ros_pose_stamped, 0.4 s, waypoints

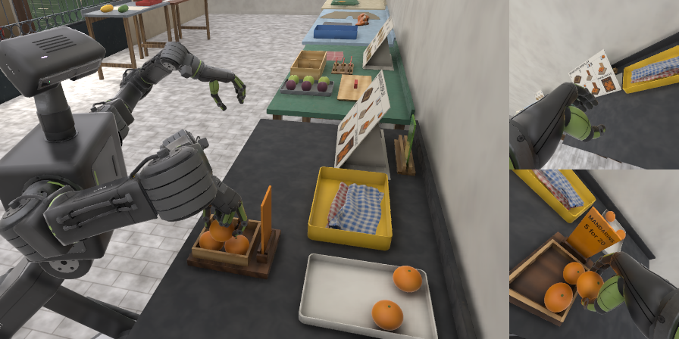R 358 -50 125, -13 -6 -99, 96 -26 -11, 52, tips 15 12 124, 24 80 125, 7 79 126, -10 42 56, -22 42 51. L 391 359 285, 30 6 -95, -94 -16 -31, 42, tips 15 -18 125, 21 -75 125, 4 -75 125, -12 -75 121, -28 -78 109. Base. Camera 407 -777 711, 4 86 -51, 100 -6 -2
right_pose: {position: {x: 0.3580, y: -0.0504, z: 0.1253}, orientation: {x: -0.792, y: -0.607, z: 0.070, w: 0.016}}
right_gripper: {position: 0.0521}
right_thumb: {thumb_x: 0.0152, thumb_y: 0.0123, thumb_z: 0.1243}
right_index: {index_x: 0.0240, index_y: 0.0795, index_z: 0.1253}
right_middle: {middle_x: 0.0066, middle_y: 0.0794, middle_z: 0.1257}
right_ring: {ring_x: -0.0100, ring_y: 0.0422, ring_z: 0.0560}
right_little: {little_x: -0.0220, little_y: 0.0422, little_z: 0.0508}
left_pose: {position: {x: 0.3913, y: 0.3587, z: 0.2850}, orientation: {x: -0.756, y: 0.635, z: -0.099, w: 0.122}}
left_gripper: {position: 0.0417}
left_thumb: {thumb_x: 0.0151, thumb_y: -0.0185, thumb_z: 0.1247}
left_index: {index_x: 0.0213, index_y: -0.0751, index_z: 0.1254}
left_middle: {middle_x: 0.0043, middle_y: -0.0752, middle_z: 0.1253}
left_ring: {ring_x: -0.0125, ring_y: -0.0753, ring_z: 0.1213}
left_little: {little_x: -0.0277, little_y: -0.0778, little_z: 0.1090}
base: {forward: 0.0000, left: 0.0000, turn_left: 0.000}

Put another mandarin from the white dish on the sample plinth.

right_pose: {position: {x: 0.3456, y: 0.0517, z: 0.1122}, orientation: {x: -0.748, y: -0.658, z: 0.079, w: 0.029}}
right_gripper: {position: 0.0375}
right_thumb: {thumb_x: 0.0163, thumb_y: 0.0343, thumb_z: 0.1213}
right_index: {index_x: 0.0228, index_y: 0.0686, index_z: 0.1235}
right_middle: {middle_x: 0.0060, middle_y: 0.0669, middle_z: 0.1223}
right_ring: {ring_x: -0.0105, ring_y: 0.0417, ring_z: 0.0567}
right_little: {little_x: -0.0216, little_y: 0.0422, little_z: 0.0507}
left_pose: {position: {x: 0.3913, y: 0.3579, z: 0.2852}, orientation: {x: -0.756, y: 0.635, z: -0.099, w: 0.122}}
left_gripper: {position: 0.0416}
left_thumb: {thumb_x: 0.0152, thumb_y: -0.0179, thumb_z: 0.1244}
left_index: {index_x: 0.0213, index_y: -0.0749, index_z: 0.1252}
left_ring: {ring_x: -0.0124, ring_y: -0.0753, ring_z: 0.1212}
left_little: {little_x: -0.0276, little_y: -0.0779, little_z: 0.1088}
base: {forward: 0.0001, left: -0.0001, turn_left: 0.000}
